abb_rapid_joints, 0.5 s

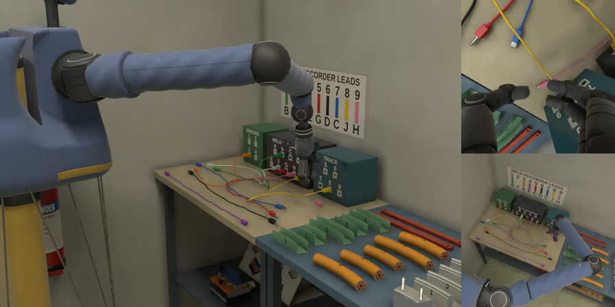R joints 102 55 -116 101 -67 -1 99, 795 -419 99, 15 2 -99, 81 58 14, 28, tips 0 -26 158, 15 24 160, -15 24 160. Torso joints 771. Base. Camera -502 -1916 739, 52 81 -26, 84 -55 -2
MoveAbsJ [102.5,55.1,-115.7,100.6,-66.5,-1.4,99.3], vmax, fine, tool0;
g_MoveTo 27.6;
Set_thumb [0.0,-25.7,158.2];
Set_index [15.2,24.4,160.0];
Set_middle [-15.2,24.4,160.3];
Set_torso [770.6];
Set_base [0.0,0.0,0.0];

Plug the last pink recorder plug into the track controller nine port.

MoveAbsJ [99.3,57.0,-111.7,100.4,-66.6,-3.6,129.0], vmax, fine, tool0;
g_MoveTo 27.5;
Set_thumb [0.0,-25.8,158.2];
Set_index [15.2,24.5,159.9];
Set_middle [-15.2,24.1,160.2];
Set_base [0.0,0.1,0.0];
